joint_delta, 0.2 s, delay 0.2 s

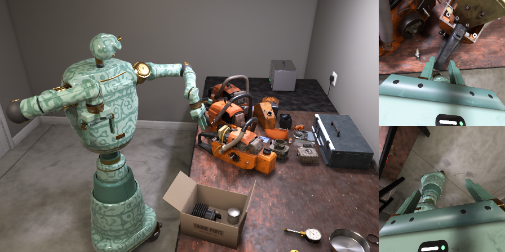R joints 119 55 -92 112 -114 126 -165, 401 -252 1213, -1 0 -100, 0 -100 0, 110. L joints 50 80 -59 126 83 -90 98, 412 394 996, 34 14 -93, 39 -92 0, 34. Torso joints 392. Camera 1455 -810 1897, -60 63 -49, 72 69 -1

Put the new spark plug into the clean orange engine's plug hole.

R500499499498499500499500 L425623462506423665538500
